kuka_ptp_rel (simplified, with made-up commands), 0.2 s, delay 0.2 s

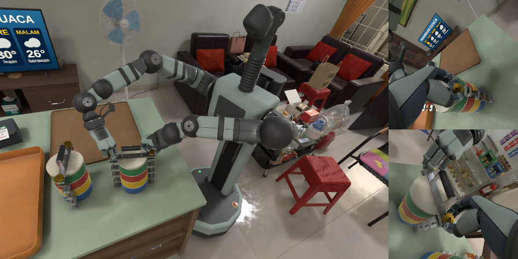R joints 120 20 30 56 -2 -69 -87, 603 -161 213, -1 0 -100, 2 100 -1, 18, tips 13 25 104, 20 55 105, 5 56 104, -8 34 53. L joints 125 11 60 92 24 -28 -70, 477 -81 212, 0 -1 -100, -15 99 -1, 18, tips 14 -25 104, 20 -56 105, 5 -55 104, -8 -34 53. Torso joints 679. Base. Camera 775 330 810, -59 -45 -67, -71 69 15

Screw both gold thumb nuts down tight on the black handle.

R: PTP_REL {A1 4.74, A2 2.84, A3 3.46, A4 12.05, A5 11.60, A6 19.80, A7 14.17}
R: GRIP(3.3)
R: SET_thumb({thumb_x -0.3, thumb_y -2.1, thumb_z 1.0})
R: SET_index({index_x 0.2, index_y 1.2, index_z 0.0})
R: SET_ring({ring_x 0.0, ring_y 0.0, ring_z -0.9})
L: PTP_REL {A1 -2.15, A2 -7.40, A3 -5.31, A4 -13.25, A5 -6.42, A6 -19.90, A7 -15.01}
L: GRIP(3.2)
L: SET_thumb({thumb_x 0.0, thumb_y 5.3, thumb_z 2.3})
L: SET_index({index_x 0.3, index_y -4.0, index_z 0.4})
L: SET_middle({middle_x 0.1, middle_y -4.1, middle_z 1.3})
L: SET_ring({ring_x 0.0, ring_y 0.0, ring_z -1.1})
